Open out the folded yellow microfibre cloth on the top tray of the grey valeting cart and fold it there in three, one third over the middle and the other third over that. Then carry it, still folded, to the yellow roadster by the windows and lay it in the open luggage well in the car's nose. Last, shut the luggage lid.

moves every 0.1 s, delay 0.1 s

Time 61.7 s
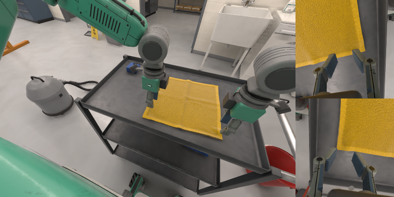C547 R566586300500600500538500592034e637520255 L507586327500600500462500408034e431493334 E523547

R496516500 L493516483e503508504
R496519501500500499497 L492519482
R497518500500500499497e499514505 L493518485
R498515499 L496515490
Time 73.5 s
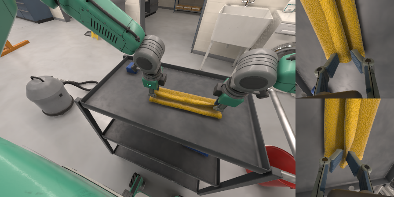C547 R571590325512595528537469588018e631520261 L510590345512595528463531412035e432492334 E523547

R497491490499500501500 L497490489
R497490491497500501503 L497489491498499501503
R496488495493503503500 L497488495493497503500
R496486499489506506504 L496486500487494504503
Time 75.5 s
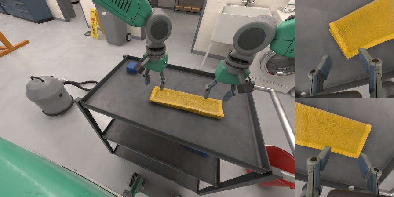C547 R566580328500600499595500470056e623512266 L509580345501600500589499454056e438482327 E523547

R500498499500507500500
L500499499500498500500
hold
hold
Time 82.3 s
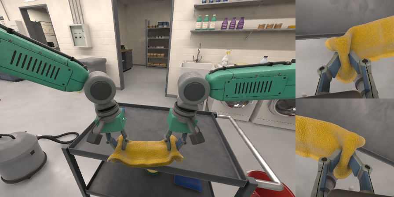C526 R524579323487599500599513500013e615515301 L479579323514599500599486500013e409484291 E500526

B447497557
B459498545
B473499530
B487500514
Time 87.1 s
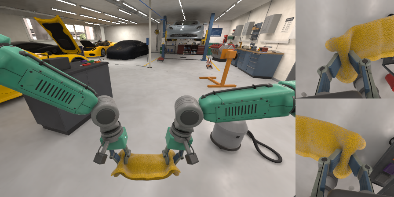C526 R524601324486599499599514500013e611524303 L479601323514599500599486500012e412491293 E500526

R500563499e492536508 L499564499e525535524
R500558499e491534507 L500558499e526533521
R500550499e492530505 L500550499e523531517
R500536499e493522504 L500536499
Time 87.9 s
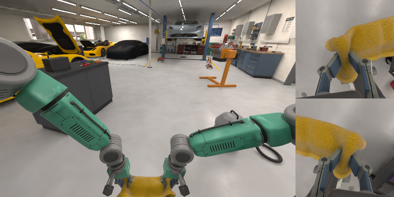C526 R524636323486599500599514500013e606545307 L479636323514599500599486500012e428510306 E500526

L499499499
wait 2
R499498499 L499498499
R499498500
hold
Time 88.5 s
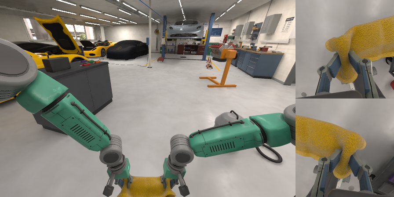C526 R524636323486599500599514500013e605545307 L479636323514599500599486500012e428511306 E500526

L499499499
hold
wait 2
R499499499 B501500501
B504500501
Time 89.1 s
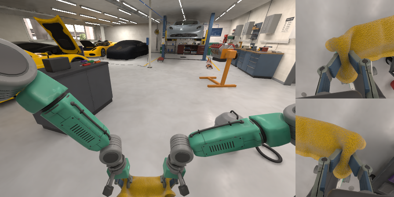C526 R523636324486599500599514500013e605545307 L478636323514599500599486500012e428511306 E500526

B508500500
B512500500
B516500500
B520500500
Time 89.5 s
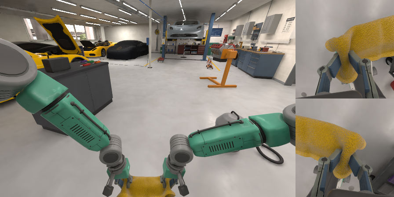C526 R523636324486599500599514500013e605545307 L478636323514599500599486500012e428511305 E500526

B525500500
B529500501
B533499501
B536499501
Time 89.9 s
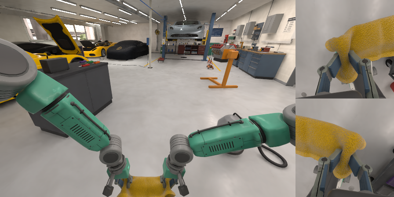C526 R523636324486599500599514500013e605545306 L478636323514599500599486500012e428511305 E500526

B540500501
B544500501
B548500501
B551499501
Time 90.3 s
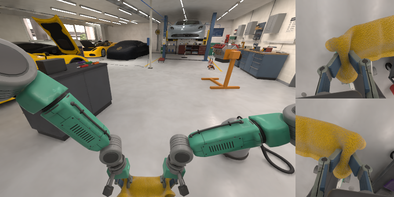C526 R523636324486599500599514500013e605545305 L478636323514599500599486500012e428511304 E500526

B554499501
B557499501
B560500501
B563500501
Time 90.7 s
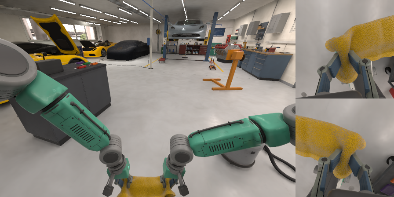C526 R523636324486599500599514500013e605545305 L478636323514599500599486500012e427511303 E500526

B565500501
B568499501
B570499501
B572499501
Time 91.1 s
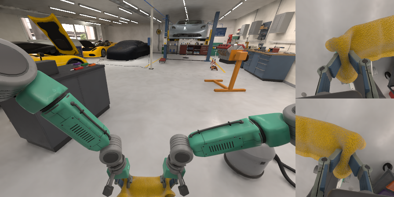C526 R523636324486599500599514500013e605545304 L478636323514599500599486500012e428511303 E500526

B573500501
B575500502
B577500502
B578499501
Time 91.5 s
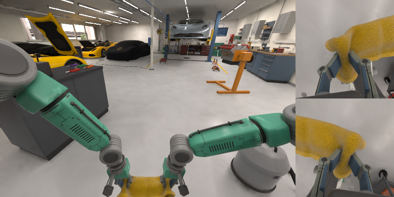C526 R523636324486599500599514500013e605545304 L478636323514599500599486500012e428511302 E500526

B579499501
B579499502
B580500502
B580500501
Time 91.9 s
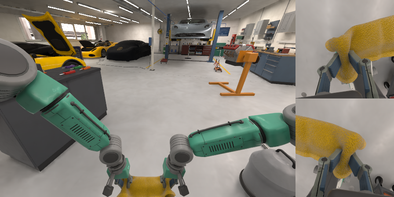C526 R523636324486599500599514500013e605545303 L478636323514599500599486500012e428511302 E500526

B580500501
B580499501
B579499502
B579499502
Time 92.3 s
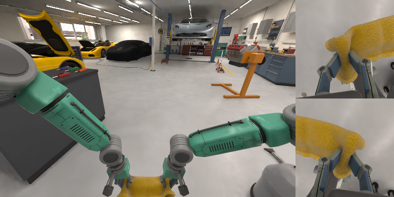C526 R523636324486599500599514500013e605545303 L478636323514599500599486500012e428511302 E500526

B578499502
B577499501
B575500501
R500498498 B574500501
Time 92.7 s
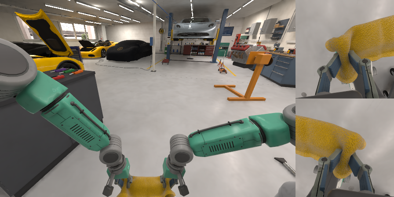C526 R523636324486599500599514500013e605545303 L478636323514599500599486500012e428511302 E500526

B572500501
B570499501
B568499501
B566499502
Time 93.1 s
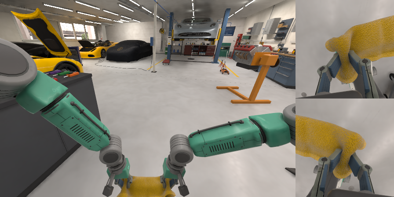C526 R523636323486599500599514500013e605545304 L478636323514599500599486500012e428511302 E500526

B563500502
B560500501
B557500501
B555499501
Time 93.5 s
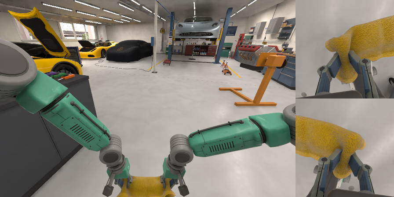C526 R523636323486599500599514500012e605545304 L478636323514599500599486500012e427511303 E500526

B551499501
B548499501
B544500501
B541500500
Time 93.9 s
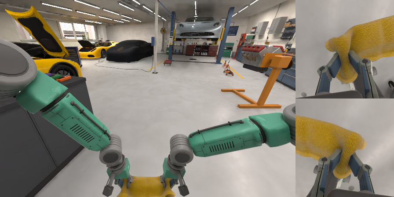C526 R523636323486599500599514500012e605545305 L478636323514599500599486500012e428511303 E500526

B537500500
B533500501
B529500501
B525500500
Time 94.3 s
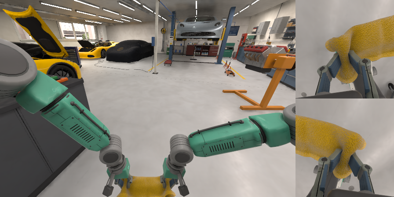C526 R523636323486599500599514500012e605545306 L478636323514599500599486500012e428511304 E500526

B521500500
B517500500
B513500501
B508500500
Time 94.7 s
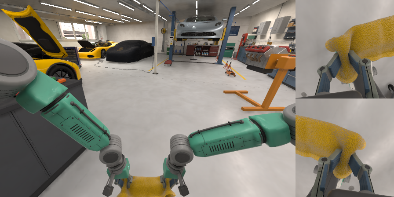C526 R523636323486599500599514500012e605545307 L478636323514599500599486500012e428511305 E500526

B504500500
B502500500
B504500501
B508499501
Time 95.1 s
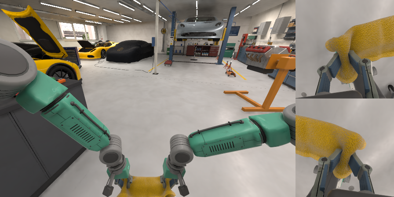C526 R523636324486599500599514500012e605545308 L478636323514599500599486500012e428511306 E500526

B513499501
B518500501
B522500501
B527500501
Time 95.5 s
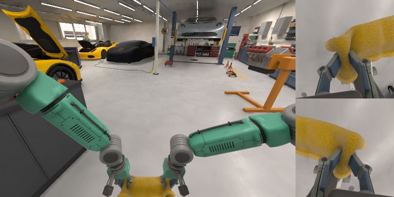C526 R523636324486599500599514500012e605545307 L478636323514599500599486500012e427511305 E500526

B530500502
B535500502
B538500502
B542500503
